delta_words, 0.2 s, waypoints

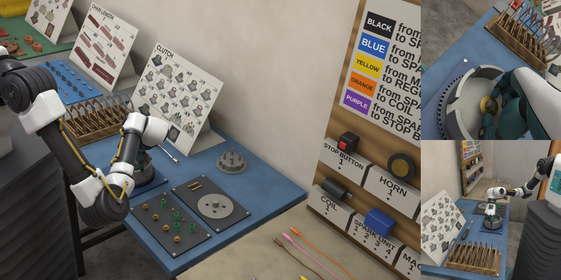R -194 949 1196, -1 100 -3, -64 1 77, 17, tips 17 24 107, 17 67 108, 6 45 62, -10 43 56, -22 42 51. Base. Camera 1852, 4 57 82, 100 -7 0

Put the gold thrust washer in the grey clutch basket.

R down 2 close 15t500511495i502488495m500499501r500500500l500500500 B500500500
